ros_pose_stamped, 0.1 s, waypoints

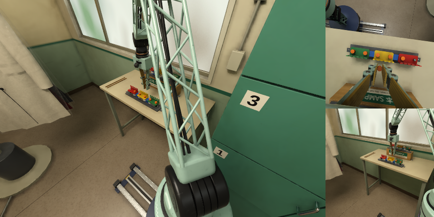R 658 -446 125, -2 -1 -100, 100 -1 -2, 18. Base. Camera 31 144 665, 45 -58 -68, -79 -61 0
pose: {position: {x: 0.6579, y: -0.4456, z: 0.1246}, orientation: {x: -0.709, y: -0.705, z: 0.008, w: 0.003}}
gripper: {position: 0.0175}
base: {forward: 0.0000, left: 0.0000, turn_left: 0.000}

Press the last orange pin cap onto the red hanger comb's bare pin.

pose: {position: {x: 0.7430, y: -0.3922, z: 0.1246}, orientation: {x: -0.707, y: -0.707, z: 0.000, w: -0.001}}
gripper: {position: 0.0078}
base: {forward: -0.0006, left: 0.0001, turn_left: 0.000}
